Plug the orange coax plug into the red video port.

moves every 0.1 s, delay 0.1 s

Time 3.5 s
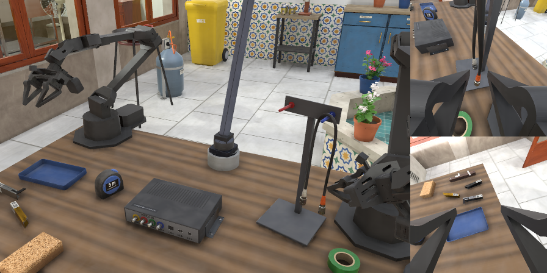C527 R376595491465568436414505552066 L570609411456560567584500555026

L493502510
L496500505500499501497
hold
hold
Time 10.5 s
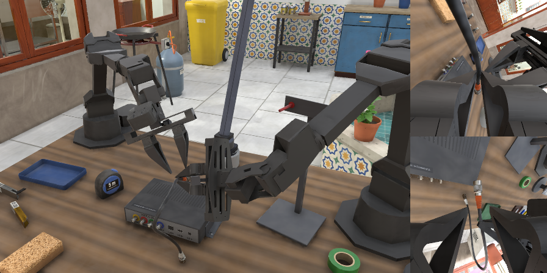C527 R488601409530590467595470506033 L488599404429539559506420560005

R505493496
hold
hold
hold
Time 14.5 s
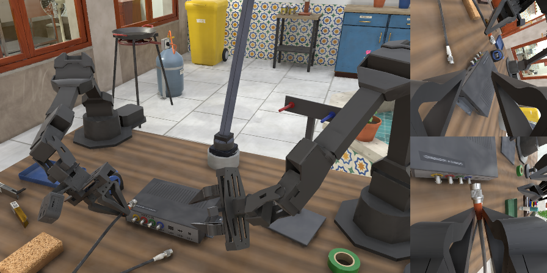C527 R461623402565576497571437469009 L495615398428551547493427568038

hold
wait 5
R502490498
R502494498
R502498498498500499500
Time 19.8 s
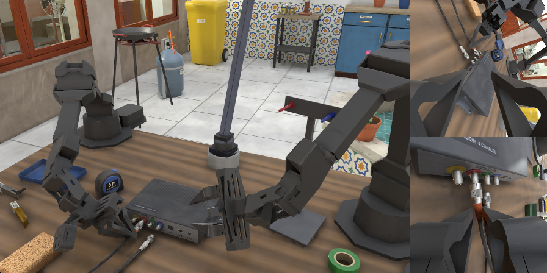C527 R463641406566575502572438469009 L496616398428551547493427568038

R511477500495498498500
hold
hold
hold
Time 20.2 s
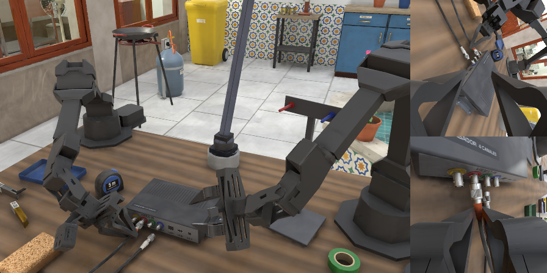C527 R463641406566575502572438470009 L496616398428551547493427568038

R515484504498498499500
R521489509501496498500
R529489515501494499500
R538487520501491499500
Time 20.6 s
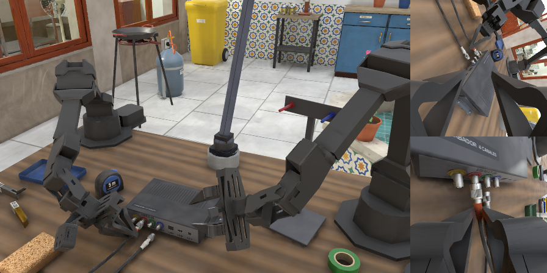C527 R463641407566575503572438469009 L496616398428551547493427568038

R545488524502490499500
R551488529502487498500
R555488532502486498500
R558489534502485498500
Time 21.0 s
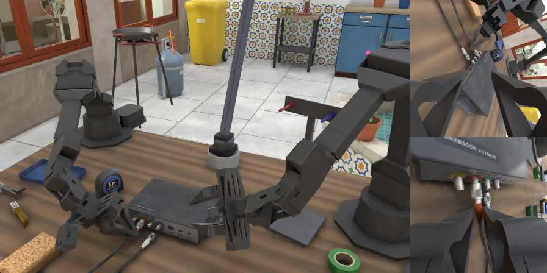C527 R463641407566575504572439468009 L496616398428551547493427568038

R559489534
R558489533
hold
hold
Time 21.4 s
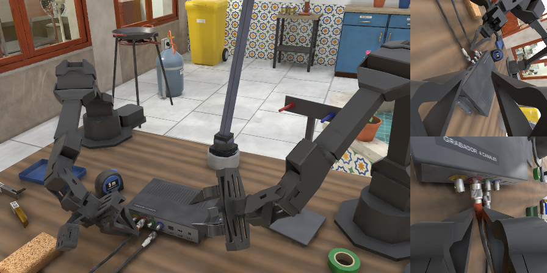C527 R463641408566575504572439468009 L496616398428551547493427568038

R560489534501484498500
R562489536501483499500
R564489537501482499500
R566489538501481499500
R568489539
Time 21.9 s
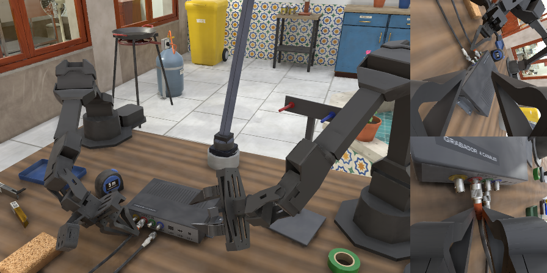C527 R463641408566575505572439468009 L496616398428551547493427568038

R568490538
R569490539501482498500
hold
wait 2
R544491522500489498500
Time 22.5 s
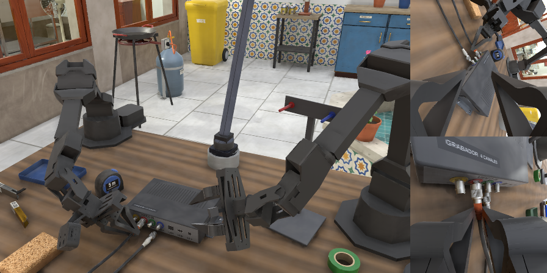C527 R463641408566575505573439470009 L496616398428551548493427568038

R521491507499495499500
R507490498498499499500
R496489491497502499500
R491488488496503500500
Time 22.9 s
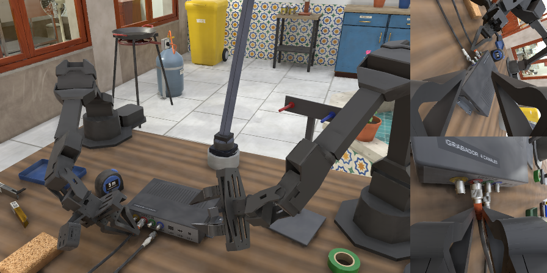C527 R464641408566575505573439470009 L496616398428551548493427568038

R489488486496504500500
R488488485
hold
hold
R494488489497503499513 L498488498499500502500
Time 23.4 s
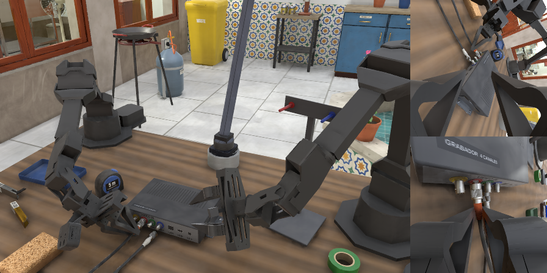C527 R464641408565576506574439470009 L496616398428551548493427568038

R500488492497502499500 L498480495499500504500
R502489494497501499500 L500472492
R506488497 L500463489
R503478497496499499500 L502456486498500505500
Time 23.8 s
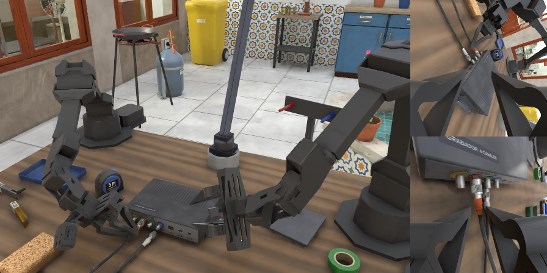C527 R463641407565576504573439469022 L496614397429551548493427568038

R497467496495499499500 L504453485
R488456495 L506453484
R481445494494500499511 L508455485
R477437494 L508458487
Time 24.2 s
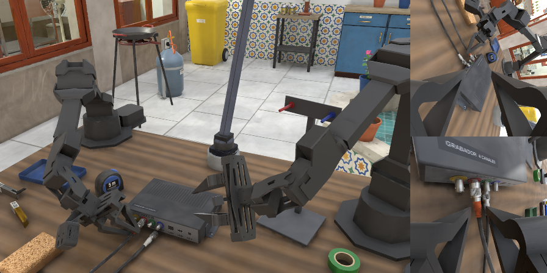C527 R461637408565576506573439470028 L498603393428550548494426567038

R479433494494501499513 L507462489497500503500
R482432495 L505468492
R486434496494500499504 L503473494
R489442497 L502479496
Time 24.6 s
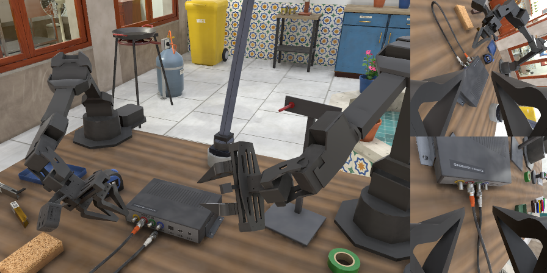C527 R455625407565575505573439469045 L501597390428551548494427568038

R491451497
R494461497 L500484498498500503500
L499485499
hold
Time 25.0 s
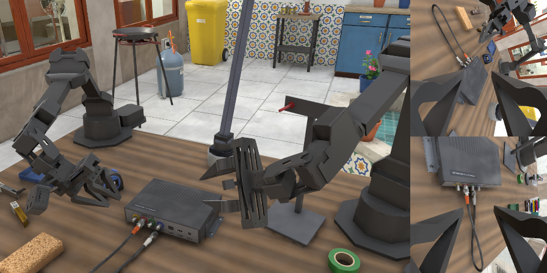C527 R453618407566575505573439470045 L501596390428551548494427568038

hold
hold
hold
hold
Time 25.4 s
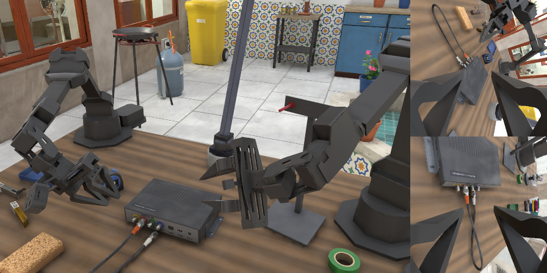C527 R453618407566575505573439470045 L501596390428551548494427568038

hold
hold
hold
hold
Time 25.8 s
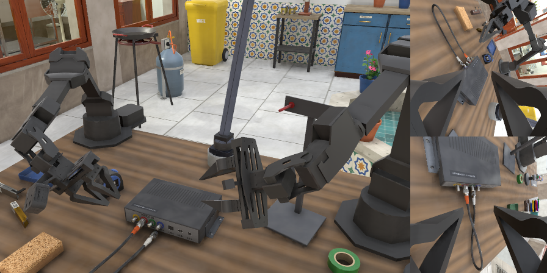C527 R453618407566575505573439470045 L501596390428551548494427568038

done
